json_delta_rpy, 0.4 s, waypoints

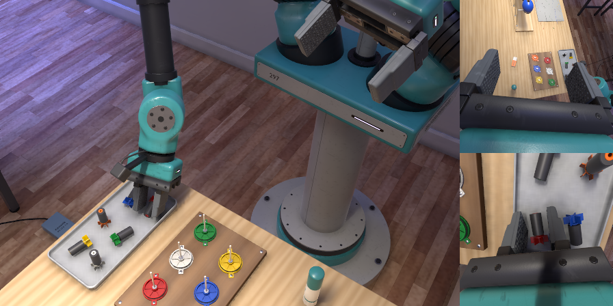R 693 -67 27, 48 17 -86, 34 -94 0, 30. L 618 242 472, 85 -16 -51, -17 -98 3, 94. Camera 1012 425 769, -52 -45 -72, -66 76 0

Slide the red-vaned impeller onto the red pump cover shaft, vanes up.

{"right": {"position": {"x": 0.1, "y": -0.3, "z": 0.7}, "rotation": {"roll": 0.0, "pitch": -0.1, "yaw": -0.1}, "grip": 0.01}, "left": {"position": {"x": 0.0, "y": 0.1, "z": -0.1}}}
